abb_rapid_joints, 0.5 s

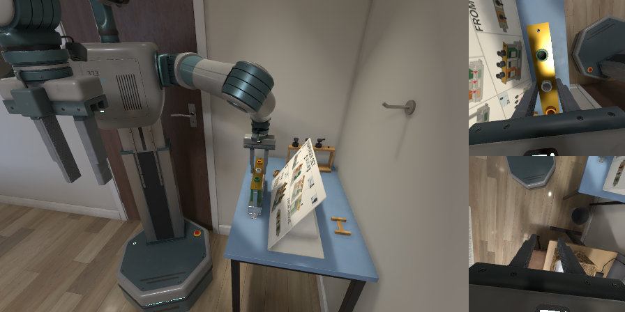R joints 110 5 -96 77 -70 90 -90, 623 66 1218, 0 1 -100, 33 94 0, 52. L joints 93 17 126 138 -63 -65 -3, 207 520 905, 1 0 -100, -37 -93 0, 43. Torso joints 807. Base. Camera 992 262 1431, -86 16 -48, 19 98 -1
T_ROB_R: MoveAbsJ [109.8,5.0,-96.1,76.6,-69.9,90.1,-90.3], vmax, fine, tool0;
T_ROB_R: g_MoveTo 52.0;
T_ROB_L: MoveAbsJ [93.2,17.4,125.6,138.1,-62.7,-64.6,-2.6], vmax, fine, tool0;
T_ROB_L: g_MoveTo 43.3;
Set_torso [807.3];
Set_base [0.0,0.0,0.0];

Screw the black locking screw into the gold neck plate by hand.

T_ROB_L: MoveAbsJ [93.6,17.3,125.2,138.3,-63.2,-64.5,-2.4], vmax, fine, tool0;
T_ROB_L: g_MoveTo 72.3;
